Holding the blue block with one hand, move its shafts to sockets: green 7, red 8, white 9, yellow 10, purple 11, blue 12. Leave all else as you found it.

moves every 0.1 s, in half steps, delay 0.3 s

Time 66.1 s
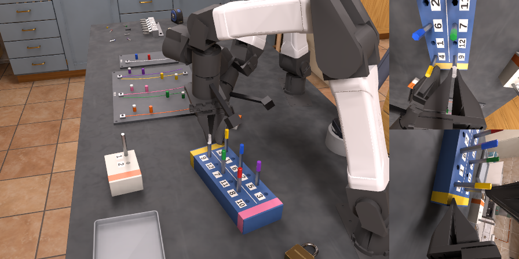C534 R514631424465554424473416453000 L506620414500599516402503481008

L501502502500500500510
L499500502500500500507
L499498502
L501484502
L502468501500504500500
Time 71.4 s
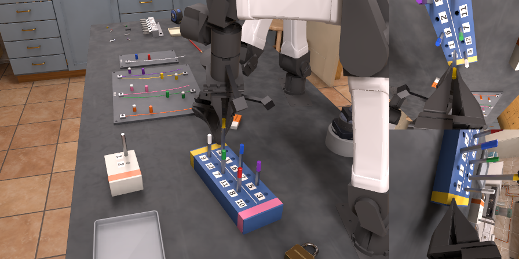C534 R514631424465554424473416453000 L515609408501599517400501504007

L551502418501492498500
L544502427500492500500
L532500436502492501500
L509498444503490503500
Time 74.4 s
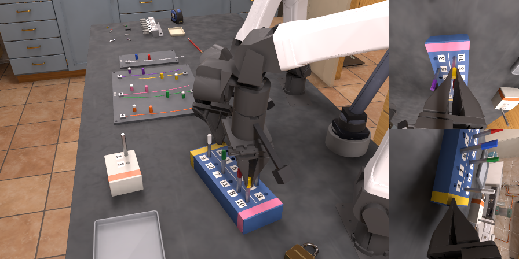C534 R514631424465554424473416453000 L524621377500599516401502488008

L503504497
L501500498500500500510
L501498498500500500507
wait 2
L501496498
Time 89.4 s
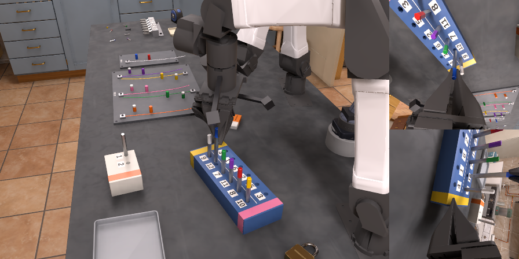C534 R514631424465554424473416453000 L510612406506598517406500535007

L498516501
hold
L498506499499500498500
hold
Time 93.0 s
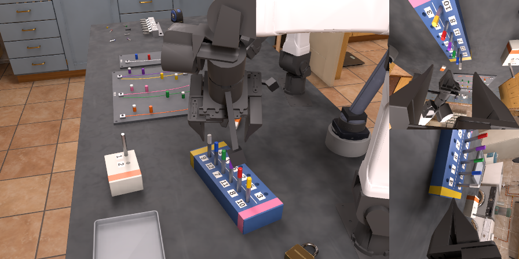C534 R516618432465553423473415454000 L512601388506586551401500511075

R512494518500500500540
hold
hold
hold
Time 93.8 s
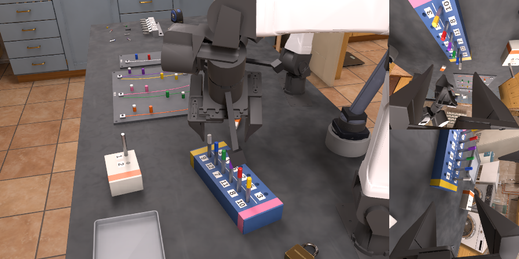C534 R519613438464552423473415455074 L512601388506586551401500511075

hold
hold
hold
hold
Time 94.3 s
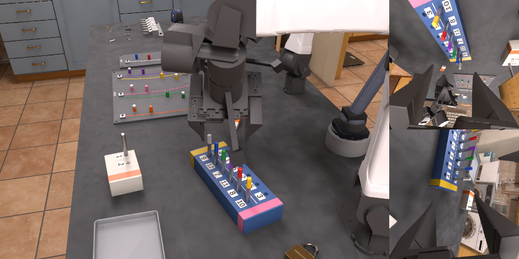C534 R519613438464552423473415455074 L512601388506586551401500511075

done
